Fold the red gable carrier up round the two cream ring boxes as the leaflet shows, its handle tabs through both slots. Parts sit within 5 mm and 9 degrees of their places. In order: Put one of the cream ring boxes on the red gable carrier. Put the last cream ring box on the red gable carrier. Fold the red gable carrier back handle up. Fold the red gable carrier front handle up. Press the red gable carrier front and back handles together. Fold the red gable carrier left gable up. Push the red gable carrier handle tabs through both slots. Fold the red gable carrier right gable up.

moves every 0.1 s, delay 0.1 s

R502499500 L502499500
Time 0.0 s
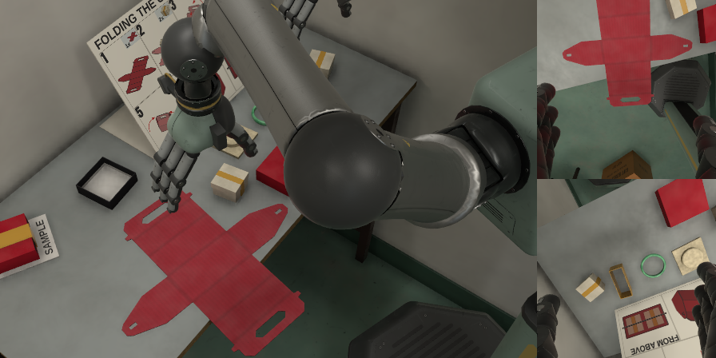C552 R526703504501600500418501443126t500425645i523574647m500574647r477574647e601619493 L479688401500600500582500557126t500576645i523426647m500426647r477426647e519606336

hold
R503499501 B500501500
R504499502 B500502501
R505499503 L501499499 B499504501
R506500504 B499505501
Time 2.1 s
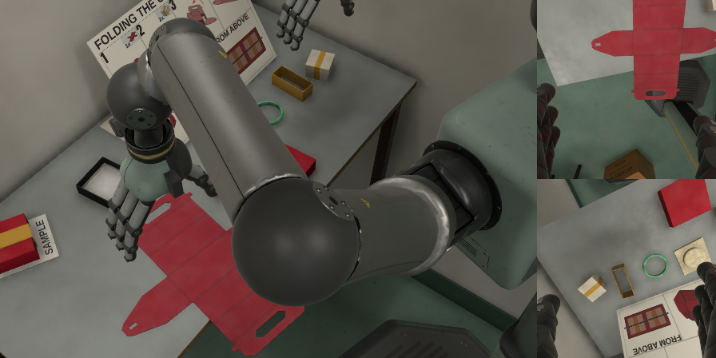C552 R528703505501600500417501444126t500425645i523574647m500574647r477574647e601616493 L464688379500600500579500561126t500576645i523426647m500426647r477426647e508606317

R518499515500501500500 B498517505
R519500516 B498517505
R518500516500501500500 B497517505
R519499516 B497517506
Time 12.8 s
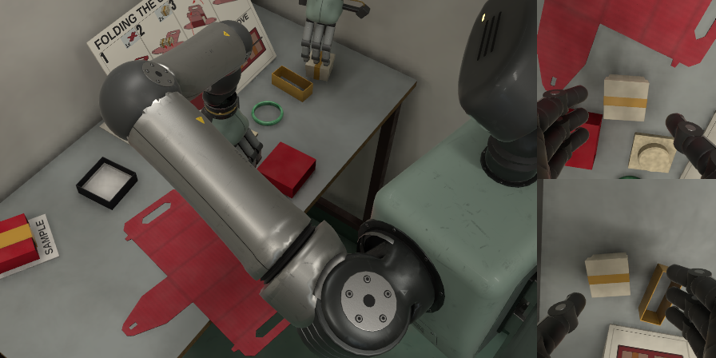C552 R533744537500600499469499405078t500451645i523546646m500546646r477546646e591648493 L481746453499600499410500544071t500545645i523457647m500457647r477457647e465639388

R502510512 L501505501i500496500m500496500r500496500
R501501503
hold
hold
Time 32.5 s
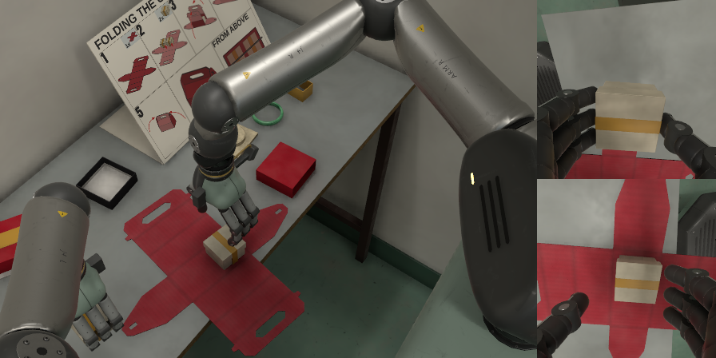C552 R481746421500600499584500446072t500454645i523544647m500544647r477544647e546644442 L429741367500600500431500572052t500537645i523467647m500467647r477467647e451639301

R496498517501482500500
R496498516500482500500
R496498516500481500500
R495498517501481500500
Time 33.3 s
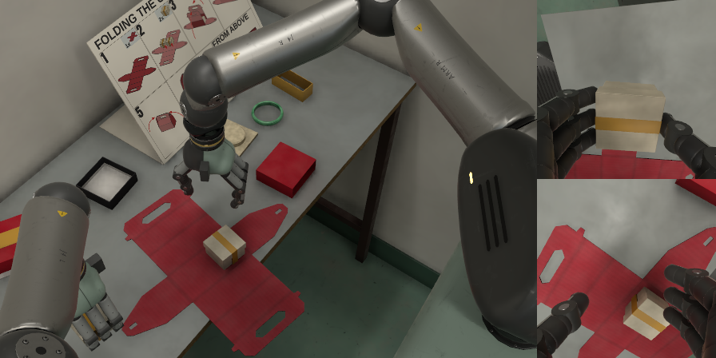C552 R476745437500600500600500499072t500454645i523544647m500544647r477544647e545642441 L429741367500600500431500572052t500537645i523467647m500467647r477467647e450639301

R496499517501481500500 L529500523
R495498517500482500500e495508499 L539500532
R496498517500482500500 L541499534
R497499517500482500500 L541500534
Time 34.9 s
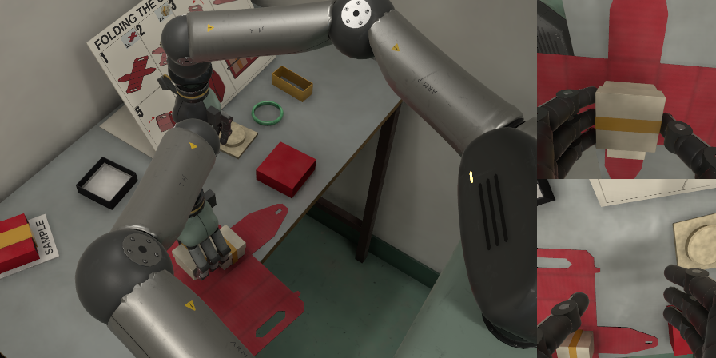C552 R469743461500600500563500577072t500454645i523544647m500544647r477544647e537649437 L469748402500600500431500572052t500537645i523467647m500467647r477467647e467646332

R501499498
hold
L500499498
R501499496 L499499497
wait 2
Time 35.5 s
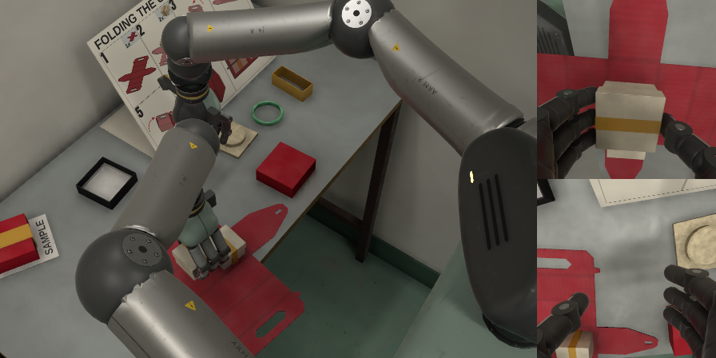C552 R469743460500600500563500577072t500454645i523544647m500544647r477544647e538648437 L469748402500600500431500572052t500537645i523467647m500467647r477467647e466646332

hold
Rt500498501i500504500m500502501r500504500
Rt500490503i500517500m500510502r500517500
Rt500480502i500541494m500520501r500541494
Rt500476500i500548486m500525499r500548486
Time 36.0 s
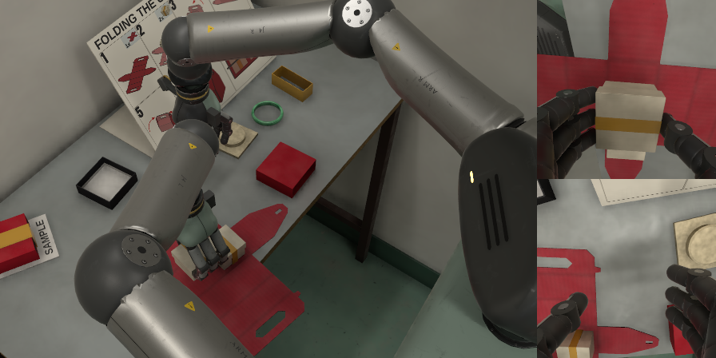C552 R469743460500600500563500577084t500448647i523555647m500550648r477555647e538648437 L469748402500600500431500572052t500537645i523467647m500467647r477467647e466646332

Rt500480498i500535486m500520498r500535486
Ri500521487r500521487
Rt500494498r500509493
Rr500505496
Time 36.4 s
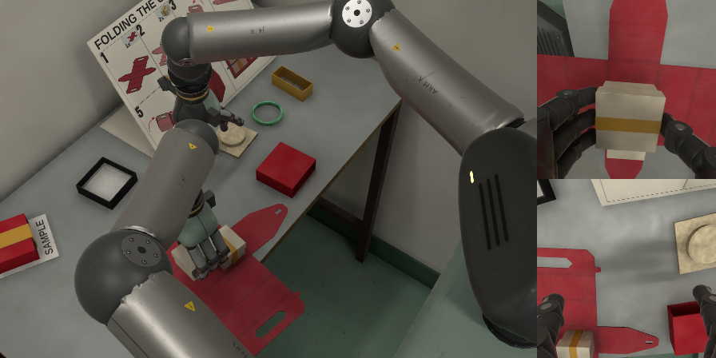C552 R469743460500600500563500577126t500427646i523600632m500574647r477600632e538648437 L469748402500600500431500572052t500537645i523467647m500467647r477467647e466646332

L500499498
Rt500503500m500496500 L498505499
Rt500507500m500492500 L495516500
Rt500509500m500490500 L495524500
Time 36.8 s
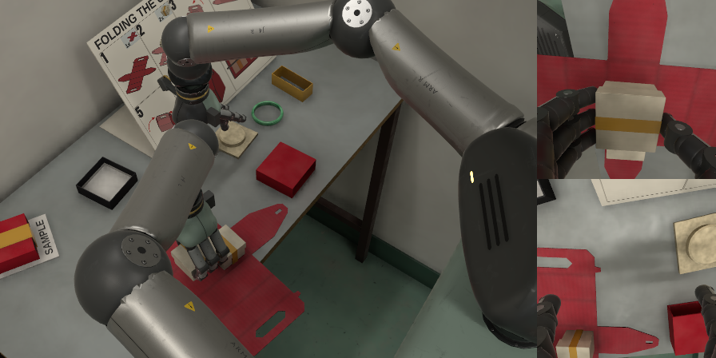C552 R469743460500600500563500577126t500427645i523602630m500571647r477603629e538648437 L468750402500600500431500572052t500537645i523467647m500467647r477467647e466648333

Rt500510500m500490500 L497526500
Rt500509500m500490500 L500522499
Rt500508500m500490500 L501515499
Rt500506499m500489499 L500507499
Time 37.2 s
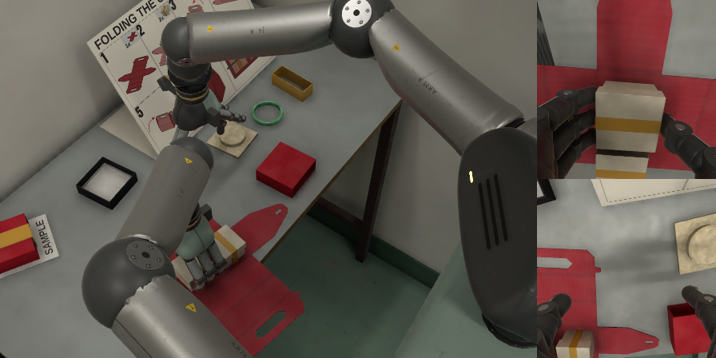C552 R469743460500600500563500577102t500439646i523602630m500558647r477603629e538648437 L467760403500600500431500572052t500537645i523467647m500467647r477467647e466655335

Rt500506499m500489500 L500502498
Rt500506499m500489497
Rt500507500m500489493
Rt500508500m500489489
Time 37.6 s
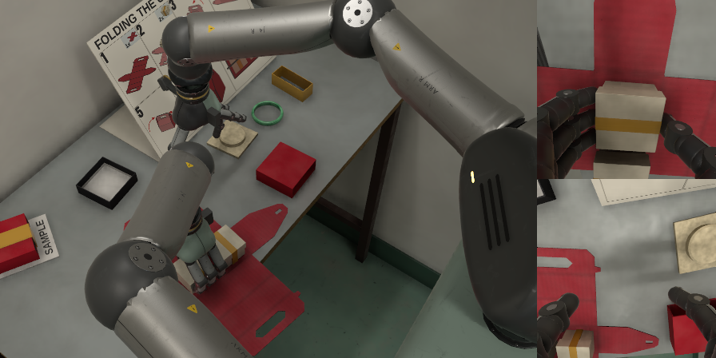C552 R469743460500600500563500577084t500445645i523602630m500546646r477603629e538648437 L467761403500600500431500572052t500537645i523467647m500467647r477467647e466655335

Rt500509498m500490487
Rt500509495m500496493
Rt500509492m500497495
Rt500509489
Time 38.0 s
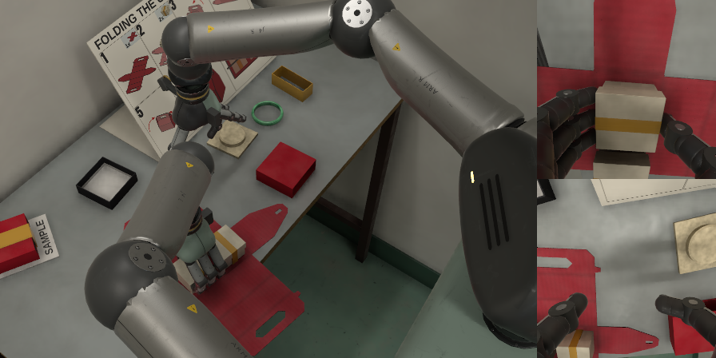C552 R469743460500600500563500577059t500456642i523602630m500533632r477603629e538649437 L467761403500600500431500572052t500537645i523467647m500467647r477467647e466655335

Rt500505493
Rt500503495
Rt500502496
Rt500503495
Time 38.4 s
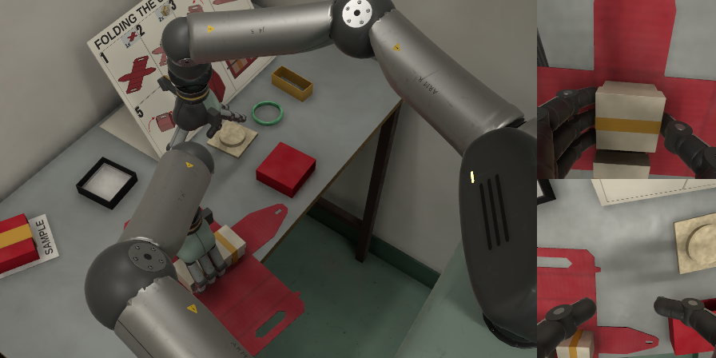C552 R469743460500600500563500577050t500464633i523602630m500531630r477603629e538649437 L467761403500600500431500572052t500537645i523467647m500467647r477467647e466655335

Rt500501501m500497499 Lt500492499i500504500m500504500r500504500
Rt500499502m500501500 Lt500499500i500501500m500501500r500501500
Rt500501500m500501500 Lt500501500i500499500m500499500r500499500
hold
Rt500502498 Lt500501500i500499500m500499500r500499500
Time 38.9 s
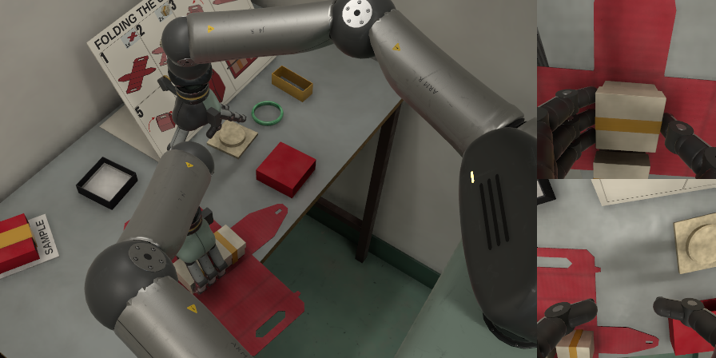C552 R469743460500600500563500577047t500466630i523602630m500531630r477603629e538649437 L467761403500600500431500572056t500539645i523465647m500465647r477465647e466655335

Li500499500m500499500r500499500
Lt500504500i500495500m500495500r500495500
Lt500509500i500492500m500492500r500492500
Lt500508500i500492500m500492500r500492500
Lt500504500i500495500
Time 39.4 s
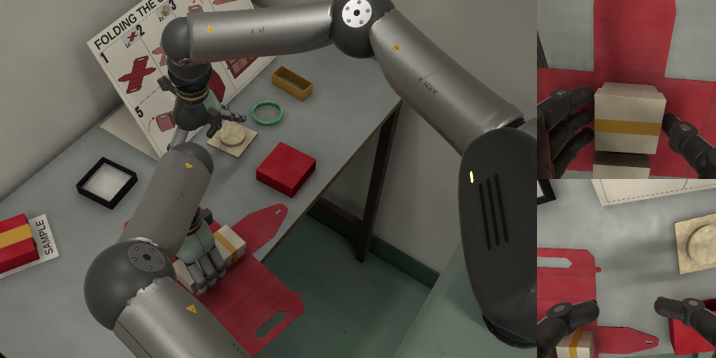C552 R469743460500600500563500577047t500467629i523602630m500531630r477603629e538648437 L467762403500600500431500572069t500545645i523458647m500458647r477458647e466655334

hold
hold
R498503496 L501494498
R492511490 L501485498
R488517485 L500473499
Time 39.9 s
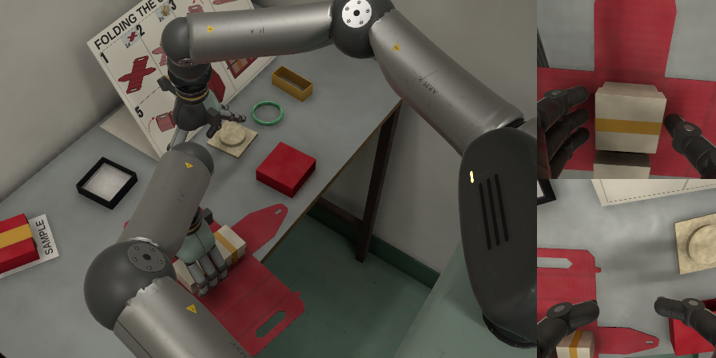C552 R468744460500600500563500577047t500467629i523602630m500531630r477603629e537649437 L467761403500600500431500572072t500546645i523456647m500456647r477456647e466655334

R486519484 L500463499e504477498
R487519485 L497466495t500497500i500503500m500503500r500503500e502477495
R487518485 L490482488t500493500i500507500m500506500r500506500
R487519484 L484494483t500490500i500510500m500510500r500509500
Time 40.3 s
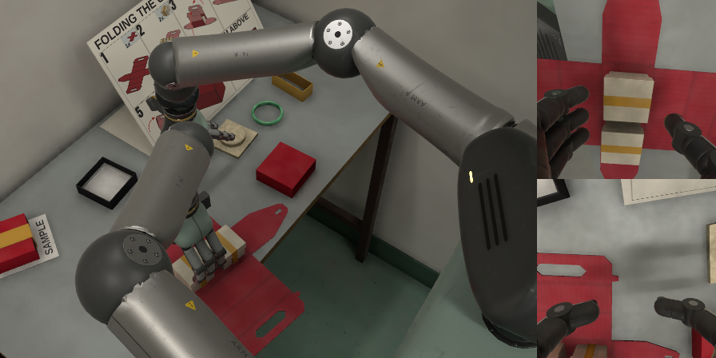C552 R462753454501600500563500577047t500467629i523602630m500531630r477603629e529657431 L466747401500600500431500572070t500545645i523458647m500457647r477457647e465645330

R486519484 L482499481t500489500i500511500m500511500r500511500
R489515487 L482500481t500488500i500511500m500512500r500512500
R495507493 L483501482t500495500i500501500m500503500r500503500
R501501498500500501500 L484504483t500495499i500503499m500503499r500502499
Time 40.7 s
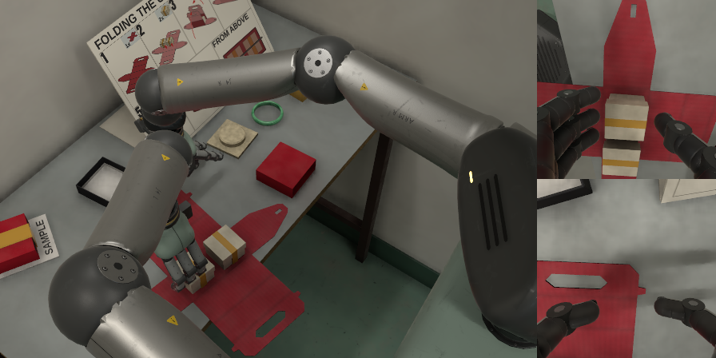C552 R456761448501600500563500577047t500467629i523602630m500531630r477603629e524662426 L458747394500600500431500572045t500533645i523470647m500470647r477469647e460644323

L486509485t500499500i500502500m500502500r500502500
L487515486t500496500i500505500m500505500r500505500
R501499498 L487518487t500495500i500505500r500505500
L490515489t500496499i500502499m500502499r500502499
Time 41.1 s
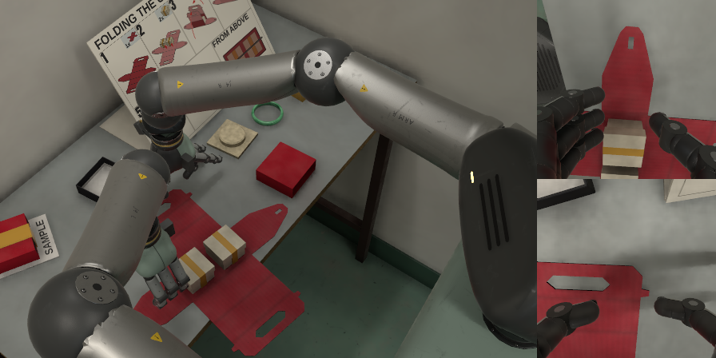C552 R456761448500600500563500577047t500467629i523602630m500531630r477603629e525662427 L451752388500600500431500572039t500530645i523473647m500473647r477472647e456647319

L496507494t500499500i500501500m500501500r500501500
L500501498t500498500i500501500m500501500r500501500
Lt500494499i500503500m500503500r500503500
Lt500499500i500500501m500501500r500501500
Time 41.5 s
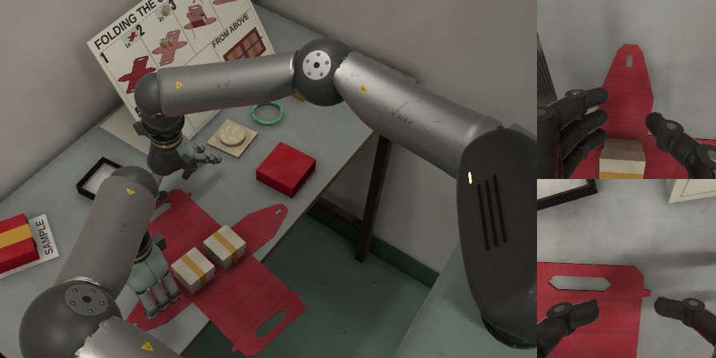C552 R456761448500600500563500577047t500467629i523602630m500531630r477603629e525662427 L449755386500600500431500572034t500527645i523475646m500475646r477474646e455648318

Li500500501
Li500499500m500499500
R502499500 L501499500
hold
hold
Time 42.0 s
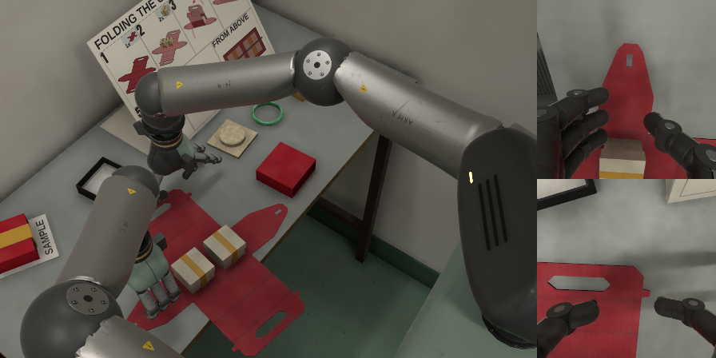C552 R456761448500600500563500577047t500467629i523602630m500531630r477603629e525662427 L449755386500600500431500572033t500526645i523475647m500475646r477475646e456648318

hold
R501509499 L500511499
R501518500 L500522499
R501518500 L500524499501500499500
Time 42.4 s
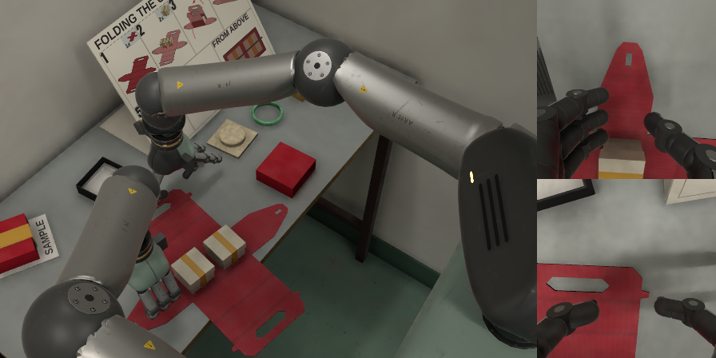C552 R456764448500600500563500577047t500467629i523602630m500531630r477603629e524665426 L449758386500600500431500572033t500526645i523475647m500475646r477475646e455651320

R501512499 L500518499
R502509498 L501512499500500500500
R502507498 L502508499
R502503499 L502508499
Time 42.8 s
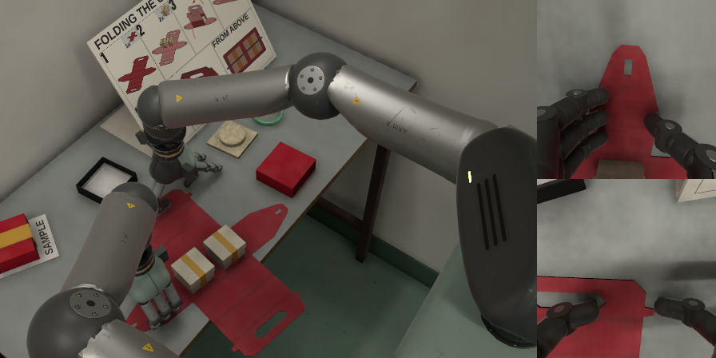C552 R456770449500600500563500577047t500467629i523602630m500531630r477603629e523669425 L449766386501600500431500572033t500526645i523475646m500475646r477475646e455655320

R502501499 L501510498
L501510498
Lt500501501
Lm500500501
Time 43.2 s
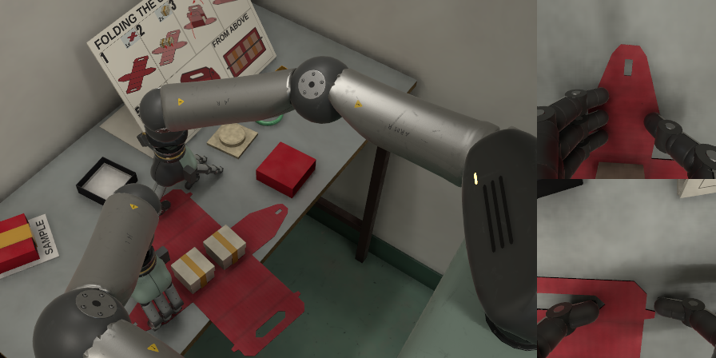C552 R456770448500600500563500577047t500467629i523602630m500531630r477603629e523669424 L449766386500600501431500572033t500526644i523475646m500475646r477475646e455656321

Rt500499501m500499500 L501510498t500499500r500501500
Rm500496501 Lt500496499i500502500m500502500r500502500
hold
Rm500495500
Rm500495500
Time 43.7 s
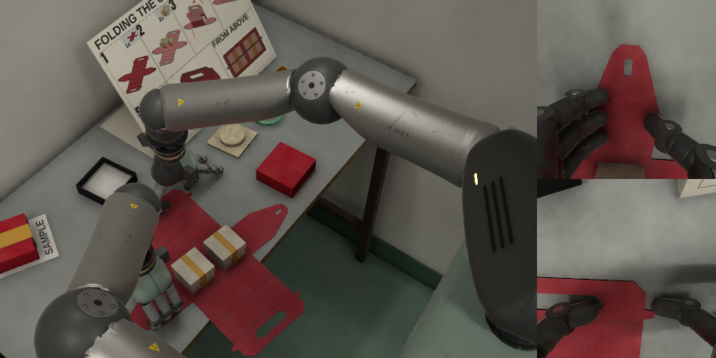C552 R456770449500600500563500577044t500466629i523602630m500528631r477603629e523669424 L449766386500600500431500572032t500525644i523475646m500475646r477476646e455656321

Rm500495500
Rm500495500
Rm500495500
Rm500495500
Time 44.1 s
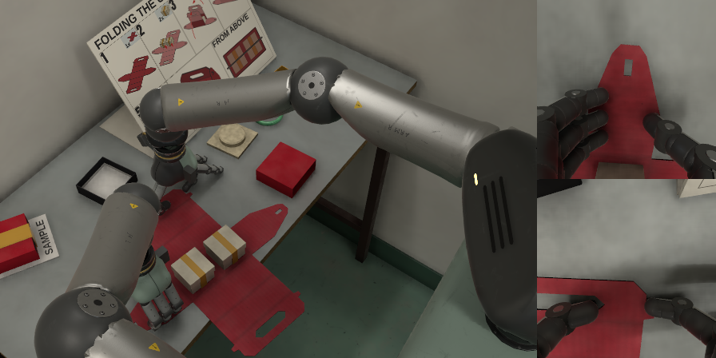C552 R456770449500600500563500577038t500466630i523602630m500522631r477603629e523669424 L449766386501600500431500572032t500525644i523475646m500475646r477476646e455656321

Rt500501500m500499499
Rt500503500i500498501m500496498r500498502
Rt500504499i500495504m500495497r500494505
Ri500494505r500493506
Ri500494505r500494505
Ri500494505m500495498r500494505
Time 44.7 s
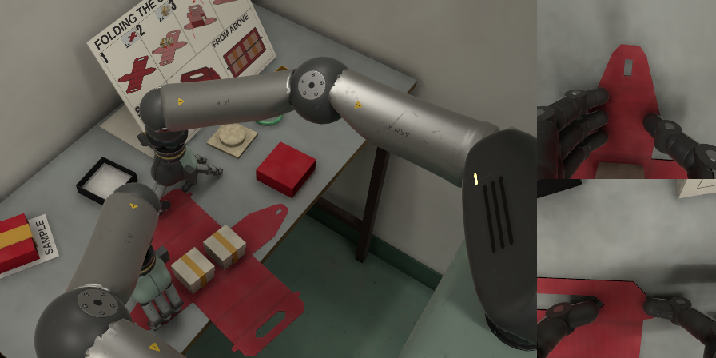C552 R456770449500600500564500577036t500468629i523599633m500521630r477599632e523669424 L449766386501600500431500572032t500525644i523475646m500475646r477476646e455656321

Ri500494505r500493505
Ri500494505r500493505
hold
R500500498502500503500i500494504r500494505
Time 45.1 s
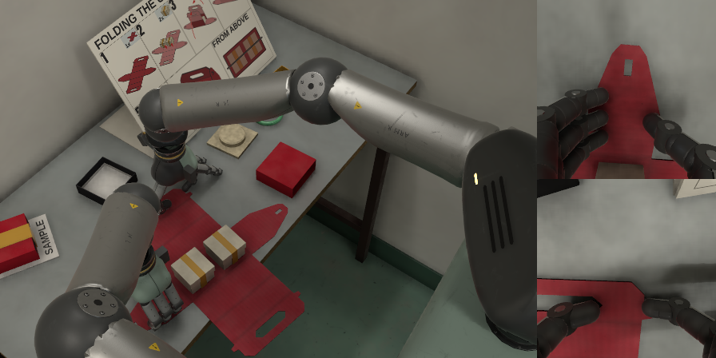C552 R457770449500600501564499577035t500468629i523597634m500521630r477597634e523669424 L449766386501600500431500572032t500525644i523475646m500475646r477476646e455656321

R500498498506500507500e518494524
R500497498507500509500
R500496498507500509500t500502499i500494504
R500495497508500509500i500494504
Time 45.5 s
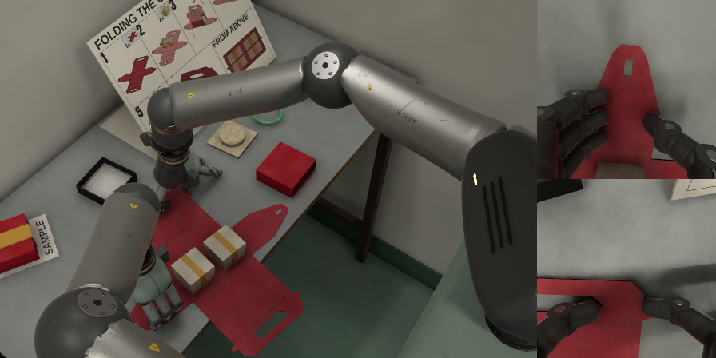C552 R457769449492599510564497577035t500468629i523591638m500521630r477596635e531665434 L449766386501600500431500572032t500525644i523475646m500475646r477476646e455656321

R500496497508500509500
R500496497508499509500t500505499m500492498
R500496497507499508500
R500497498504500505500
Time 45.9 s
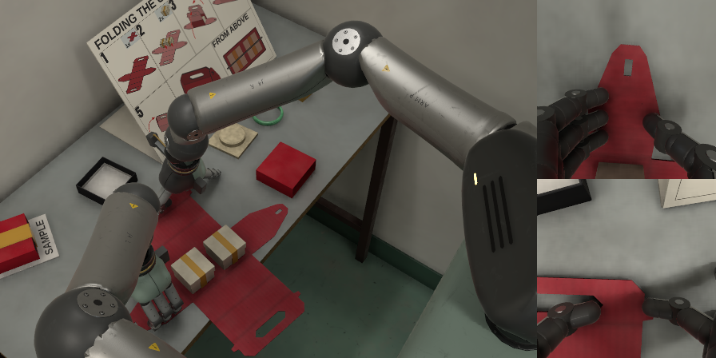C552 R457767449479595522564496577035t500469629i523586642m500521631r477592638e537663439 L449766386501600500431500572032t500525644i523475646m500475646r477476646e455656321

hold
hold
R500496498504499503500t500505498m500491496
R501493497508499507500t500507497m500487494
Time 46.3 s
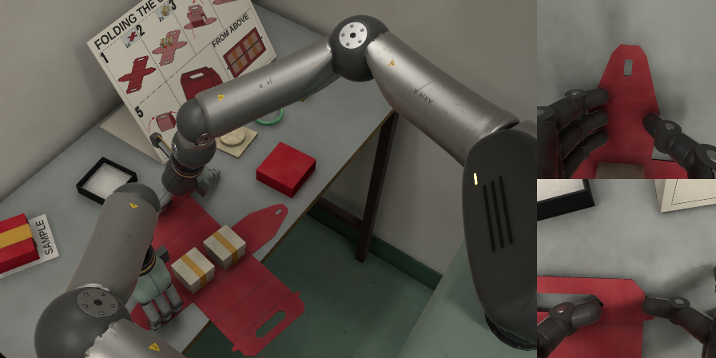C552 R457767449476594525564496576035t500469629i523586642m500521632r477592638e538662440 L449766386501600500431500572032t500525643i523475646m500475646r477476646e455656321

R502492496509500508500i500499500r500498501
R502492496509500508500i500498501
R502493496509499508500i500497501r500498501
R502493496509499509500i500496502r500496503
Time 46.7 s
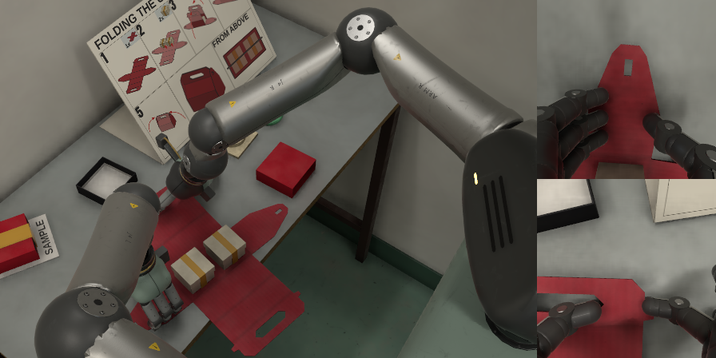C552 R457763448465586538565493576034t500469629i523584642m500521632r477589640e541660442 L449766386501600500431500572032t500525643i523475646m500475646r477476646e455656321

R503492495509500509500r500495503
R504491494509500508500i500496502r500497502
R504491494509499508500r500500499
R504492494509499508500t500507497r500500499e505509504
